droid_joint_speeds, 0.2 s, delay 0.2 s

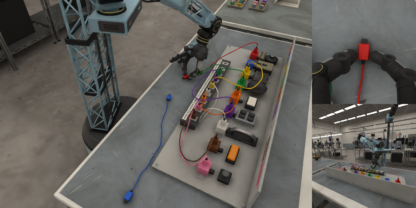R joints 59 68 61 122 -80 76 -78, 510 -168 24, -27 -27 -93, -67 75 -2, 21, tips 0 -24 176, 30 125 157, 0 20 178, -30 124 157. Torso joints 634. Base. Camera 528 -1200 773, -13 71 -69, 98 18 0

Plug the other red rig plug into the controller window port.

[0.00, 0.00, 0.00, 0.00, 0.00, 0.00, 0.00, 1.00, 0.000, 0.049, -0.014, 0.000, -0.036, 0.031, 0.000, -0.077, -0.024, 0.000, -0.027, 0.020, 0.000, 0.000, 0.000, 0.00]
